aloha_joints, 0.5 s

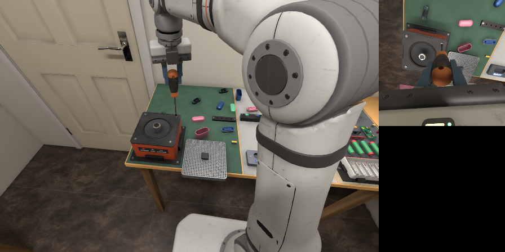R joints -34 13 84 0 83 -165, 472 281 268, 0 0 -100, 33 -95 0, 31. Torso joints 352. Base. Head 8 48. Camera 2 161 579, 66 9 -74, 14 -99 0
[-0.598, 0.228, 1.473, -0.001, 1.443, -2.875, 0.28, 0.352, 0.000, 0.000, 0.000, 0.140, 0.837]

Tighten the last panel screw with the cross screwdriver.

[-0.604, 0.233, 1.478, -0.002, 1.430, -1.929, 0.20, 0.352, 0.000, 0.000, 0.000, 0.140, 0.838]
